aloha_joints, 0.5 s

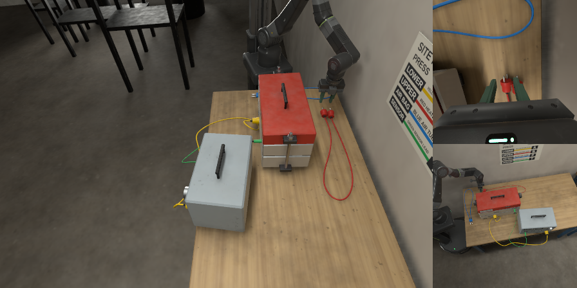R joints -20 48 75 2 64 -145, 586 126 929, -11 -1 -99, 29 96 -4, 36. Torso joints 482. Base. Camera 1535 -532 1800, -68 5 -73, 18 98 -10
[-0.342, 0.830, 1.305, 0.036, 1.114, -2.523, 0.33, 0.482, 0.000, 0.000, 0.000]

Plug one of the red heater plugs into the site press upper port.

[-0.282, 0.945, 1.114, 0.114, 1.315, -2.603, 0.30, 0.482, 0.000, 0.000, 0.000]
